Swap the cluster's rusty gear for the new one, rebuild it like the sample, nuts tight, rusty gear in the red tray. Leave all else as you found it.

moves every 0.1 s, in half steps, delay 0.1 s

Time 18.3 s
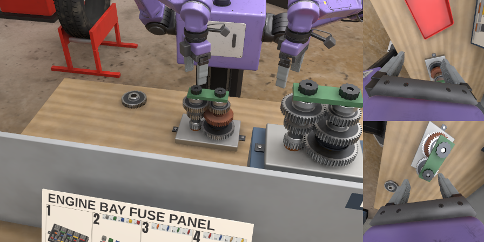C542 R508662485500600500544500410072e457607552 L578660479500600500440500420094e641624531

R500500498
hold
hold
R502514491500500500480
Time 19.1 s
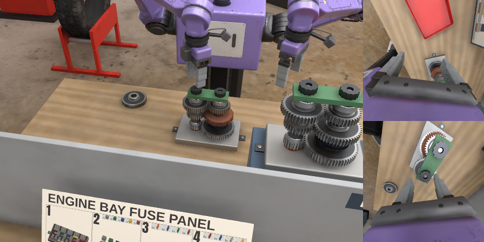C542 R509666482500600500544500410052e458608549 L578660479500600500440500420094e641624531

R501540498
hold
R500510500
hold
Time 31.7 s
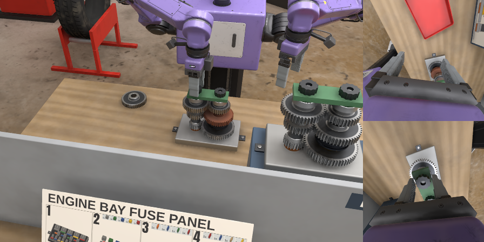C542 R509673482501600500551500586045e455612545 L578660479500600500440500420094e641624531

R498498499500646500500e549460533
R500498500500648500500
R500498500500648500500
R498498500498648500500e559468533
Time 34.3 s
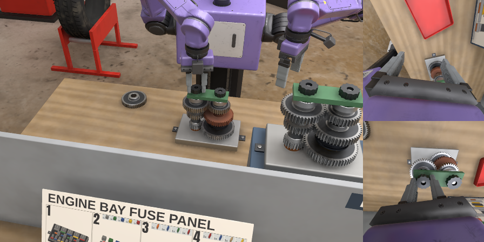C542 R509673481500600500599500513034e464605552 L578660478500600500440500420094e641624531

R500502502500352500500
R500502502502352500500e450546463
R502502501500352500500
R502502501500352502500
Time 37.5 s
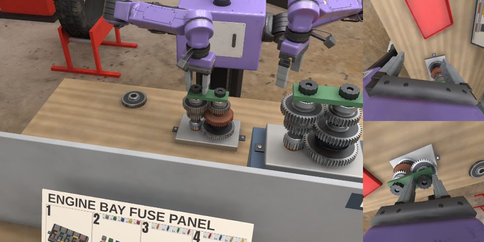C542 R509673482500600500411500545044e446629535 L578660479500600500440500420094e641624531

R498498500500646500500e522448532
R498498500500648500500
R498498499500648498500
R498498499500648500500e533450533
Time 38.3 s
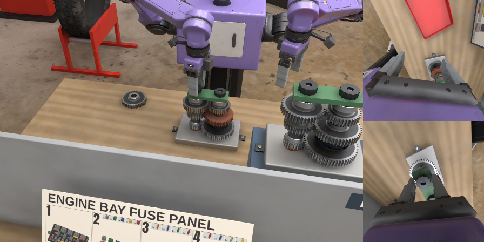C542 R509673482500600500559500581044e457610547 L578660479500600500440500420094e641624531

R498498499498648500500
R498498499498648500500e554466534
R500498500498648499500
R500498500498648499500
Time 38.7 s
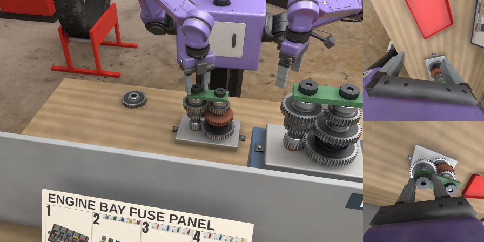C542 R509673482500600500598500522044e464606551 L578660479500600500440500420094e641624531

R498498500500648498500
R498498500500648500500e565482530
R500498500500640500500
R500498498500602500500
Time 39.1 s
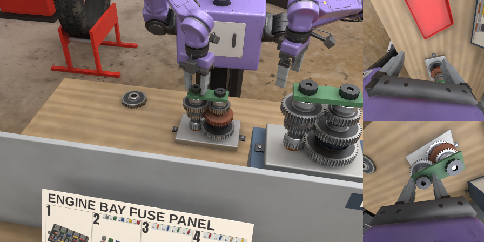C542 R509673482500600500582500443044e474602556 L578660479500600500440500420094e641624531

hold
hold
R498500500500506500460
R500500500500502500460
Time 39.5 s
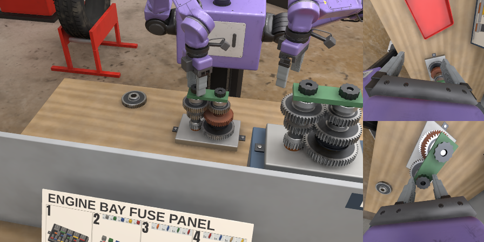C542 R509673481500600500550500413044e480601558 L578660479500600500440500420094e641624531

R500500502500500500461
hold
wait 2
R502500500500454500500
R502500500500408500500
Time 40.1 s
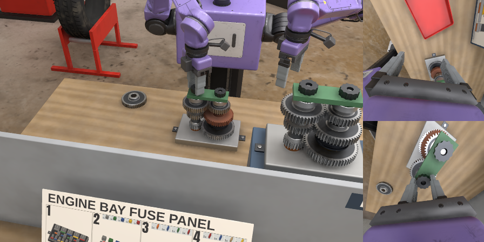C542 R509673482500600501549500413035e480601558 L578660479500600500440500420094e641624531

R502500500500372500500
R502500501500358500500e431518471
R502500501500354500500
R502500501502352500500
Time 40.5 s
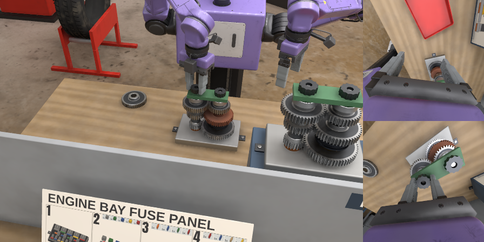C542 R509673481500600500589500454035e473602556 L578660479500600500440500420094e641624531

R502500501502350500500
R500500502502350500500e438536464
R500502502500350500500
R500502502500350500500
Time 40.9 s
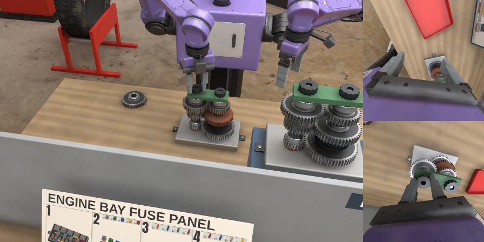C542 R509673481500600500594500533035e462606551 L578660478500600500440500420094e641624531

R500502502500350502500e450546463
R500502502500350502500
R500502502500352502500
R500502502500352500500e462552464
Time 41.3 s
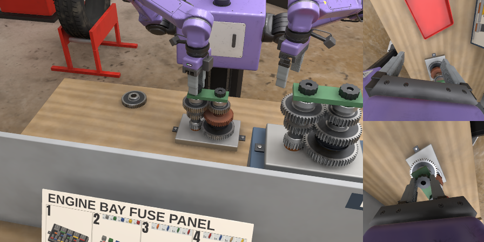C542 R509672481500600500540500592035e454613545 L578660478500600500440500420094e641624531

R500502502500352500500
R502502500500350500500e468558462
R502502500500350500500
R502502500502350500500
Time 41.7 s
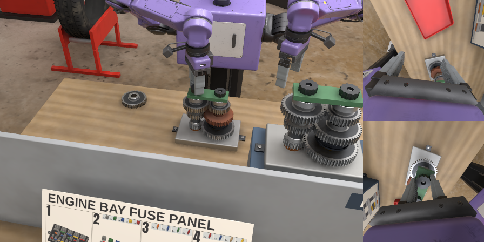C542 R509672482500600500461500592035e448621540 L578660479500600500440500420094e641624531

R502502500502352500500e482558467
R502502500502352500500
R504502499500352500500e490562467
R504502499500350500500
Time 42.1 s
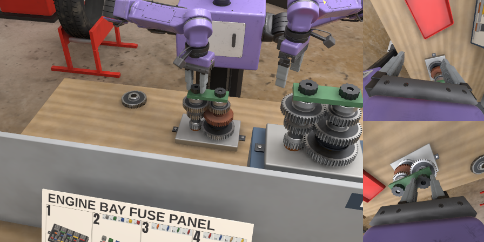C542 R509672482501600500406500534035e445630535 L578660479500600500440500420094e641624531

R504502499500350500500e497564470
R506502499500350500500
R506502499500352500500
R506500499500358500510e508558475
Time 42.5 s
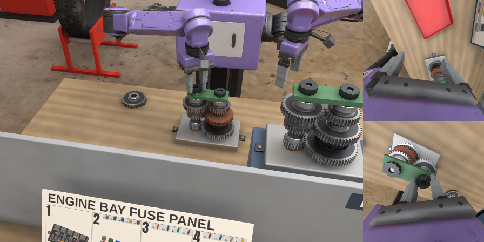C542 R508672482500600500416500445035e444641529 L577660479500600500440500420094e641624530

R506502501500396500509
R504502499
R500500500500476500500
R498500500500500500500
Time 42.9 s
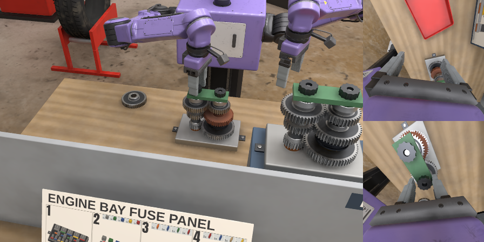C542 R509672481500600500455500411044e445646527 L578660478500600500440500420094e641624531

R500500500500544500500
R500500500500590500500
R500500500500624500500e493454520
R500500500498640499500
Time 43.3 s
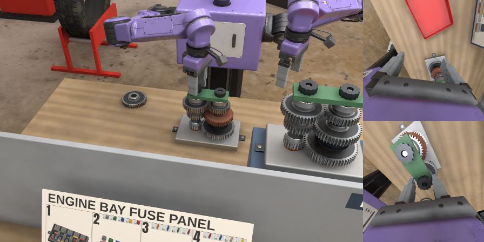C542 R509673482500600500441500419044e445644528 L578660478500600500440500420094e641624531

R498500500498646499500
R498498500498648500500e502444526
R498498500500648500500
R500498500500648500500
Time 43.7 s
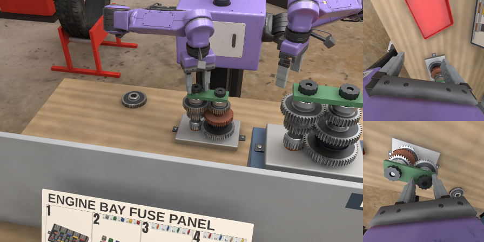C542 R509673482500600500401500485044e444635532 L578660479500600500440500420094e641624531

R500500498500648498500e513444528
R498498499500648498500
R498498499500646500500e518448531
R498498500500646500500
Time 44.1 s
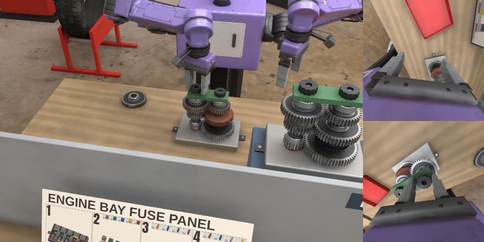C542 R509673482501600500428500570044e447624538 L578660479500600500440500420094e641624531

R500500500500648500500e526450531
R500498500498648500500
R498500500500648500500
R498498499500648500500e537452534
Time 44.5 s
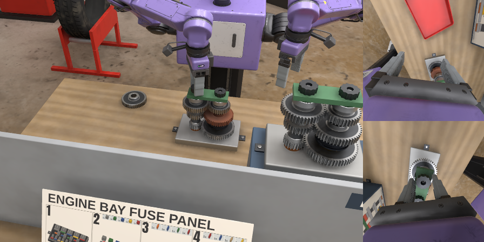C542 R509673482500600500492500600044e450618541 L578660479500600500440500420094e641624531

R498498499500648500500
R498498499498648500500
R498500500498648500500e550460535
R500498500498648500500
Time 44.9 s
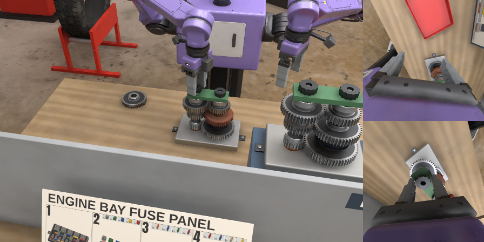C542 R509673482500600500567499574044e457610547 L578660479500600500440500420094e641624531

R500498500500648498500
R500498498500648498500e557470531
R498498499500648498500
R498498500500648500500
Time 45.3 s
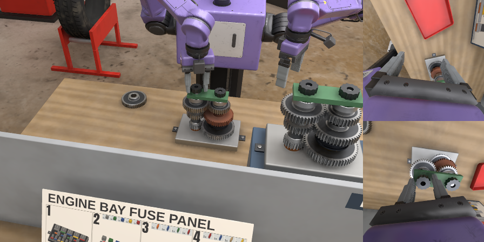C542 R509673482500600500600500501044e466604553 L578660479500600500440500420094e641624531

R498498500498648500500
R500498500498640500500e562488528
R500498498498602500500
hold
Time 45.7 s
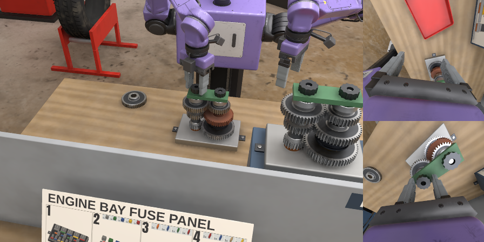C542 R509672482500600500569500428044e477601558 L578660479500600500440500420094e641624530

hold
R498500500500506500460
R500500502500502500460
R502500500500500498490
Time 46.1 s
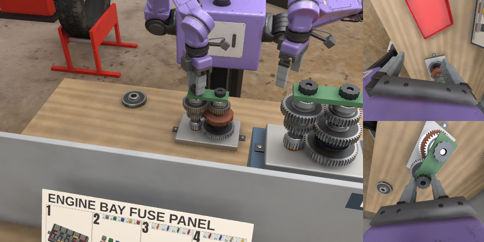C542 R509672482500600500550500413035e480601559 L578660479500600500440500420094e641624531

R502500500500500498490
R502500500500500500490
R502500500500500500500
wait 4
R502500500500454500500
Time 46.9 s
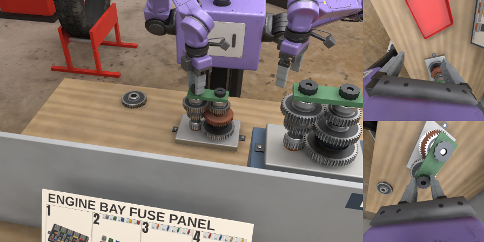C542 R509672482500600500549500413035e480601559 L578660479500600500440500420094e641624531

R502500500500408500500
R502500500500372500500
R502500501502358500500
R502500501502352500500e430522467
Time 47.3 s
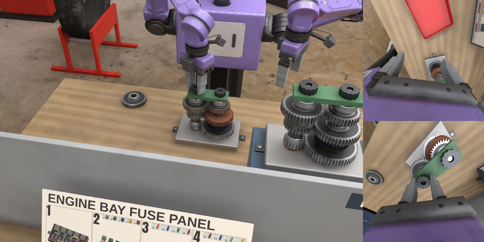C542 R509672481500600500578500437035e475601557 L578660479500600500440500420094e641624531

R502500501502352500500
R502500500502352500500
R502502501502352500500e438536464
R502502501500350500500
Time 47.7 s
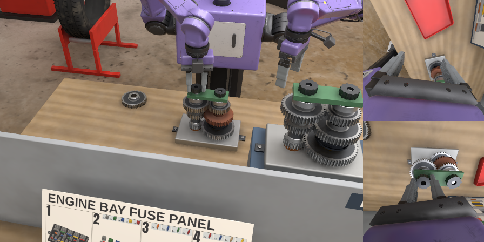C542 R509672482500600500599500513034e465605552 L578660479500600500440500420094e641624531

R502502501500350500500
R502502501500350500500e450546463
R502502501500352500500
R502502501500352500500
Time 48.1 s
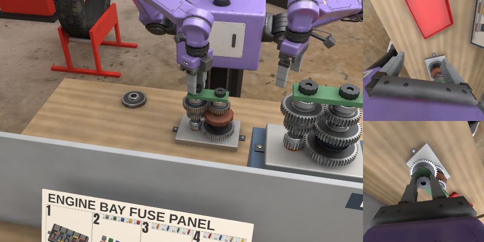C542 R509672482500600500558500581034e456611547 L578660478500600500440500420094e641624531

R502502501500352500500e462552462
R502502501500350500500
R502500501500350500500
R502500500500350500500e473558465
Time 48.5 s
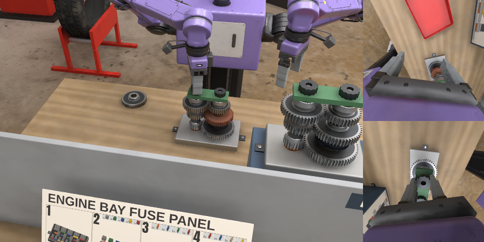C542 R509672482500600500480500598034e450619541 L578660479500600500440500420094e641624531

R502500500500352500500
R504500499500352500500
R504500501500352500500e486560468
R504498501502350500500
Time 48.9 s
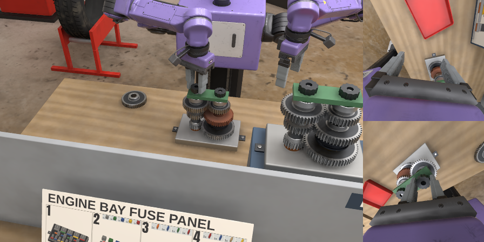C542 R509672482500600500415500552034e446627536 L578660479500600500440500420094e641624531

R504498501502350500500
R504498501500350500500e497560470
R506498501500350500500
R506496501500352500500e507562469
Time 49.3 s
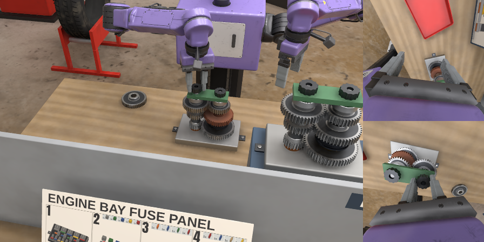C542 R508672482500600500404500473034e444636532 L578660478500600500440500420094e641624531

R506496501500358500500
R506496501500396500500
hold
hold
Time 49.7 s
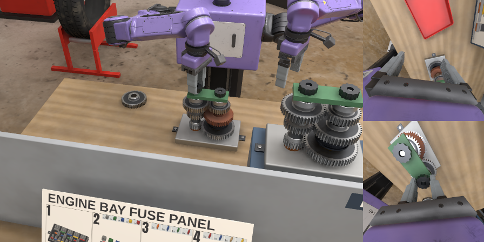C542 R508672481500600500449500414034e445645528 L578660478500600500440500420094e641624531

hold
hold
hold
R501478504500504498500
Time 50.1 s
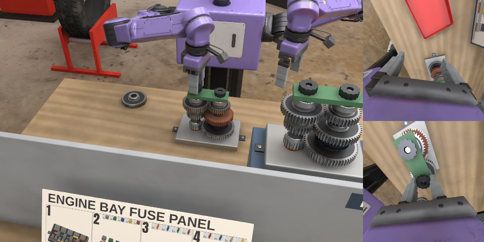C542 R508672481500600500458500409034e445646527 L578660479500600500440500420094e641624531

R489460507500514498500
R461456516500540498500
R428466526500566500500
R401484534500590500500e421464564
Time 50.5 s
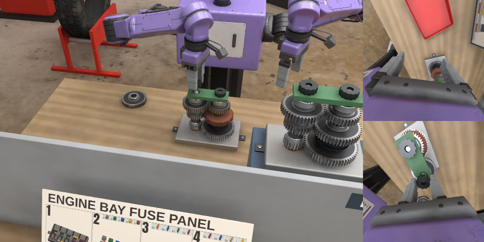C542 R507667482500600500451500413034e444642529 L578660478500600500440500420094e641624531

R386500538502604500500e411476575 L494500501500502498478
R382516541502612500500e409486582 L484504500500518500500
R384528540502616500500e412494585 L467506500500538500500
R388542539502616500500e418504586 L449510500500560500500
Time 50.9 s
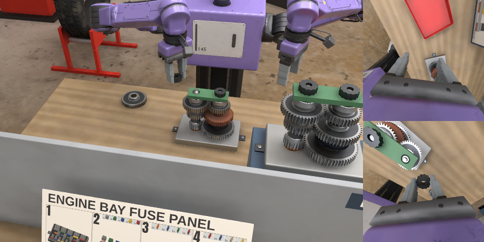C542 R488667489501600500410500456034e427638544 L577660479500600500437500423072e640624529

R390554539502616500500e426512584 L434510500500574500500
R393566536502616500500e431522582 L426514499500582500500
R397574535500616500500e437530581 L423514498500586500500
R401580534500616502500e443536580 L423514498500588500500
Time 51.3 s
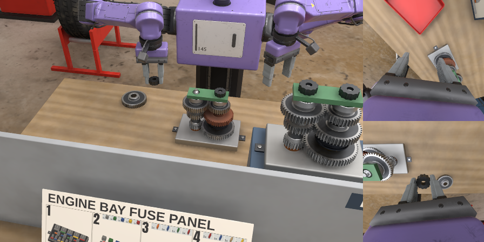C542 R473674494501600500401501511034e417639554 L568662478500600500414500448072e636625524

R402582536500616502500 L424514500500588500500
R404582536502616500500 L422514500500588502500
R404582536502616500500 L422514500500588502500
R403582534500616500500 L422514500500588502500e446528454
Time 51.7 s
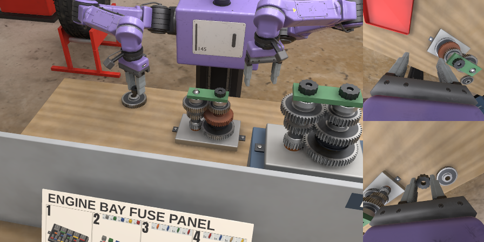C542 R457687499500600500428501569034e408645567 L556664478501600500400501495072e628627517

R403584534500614500500 L424514500500588502500
R405586533500612500500 L423514498499588502500
R413588531502604500500 L423514498499586502500
R436590524502578500500 L424514500498586500500
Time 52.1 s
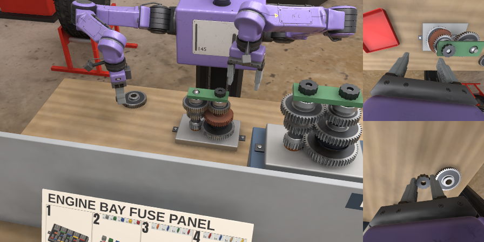C542 R441701505501600500484501599034e403653580 L543666478500600500410500543072e618631509

R461588516500548502500 L428514499500582500500e434534467
R481572507500524502500 L438512501500572500500e444534472
R495552503 L452510499500556502500
R498528500 L471506501500534502500
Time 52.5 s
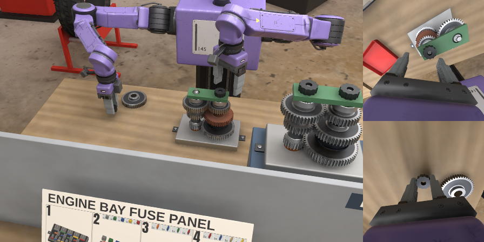C542 R433715508501600500519500598034e402659586 L531668478501600500438500579072e608636504

R500512502
hold
hold
hold
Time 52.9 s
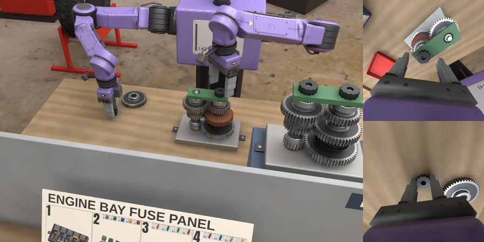C542 R432718508500600500520500598034e402660586 L528669478500600500450500587072e604638503

hold
L498510499500500500480
L496522499
L496528499
L498526499
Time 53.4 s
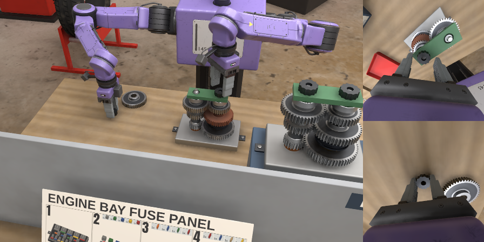C542 R432718508500600500520500598034e402660586 L527670478500600500451500587052e604639502

hold
L500508500
hold
R500504500500500500518 L500500500500500500460
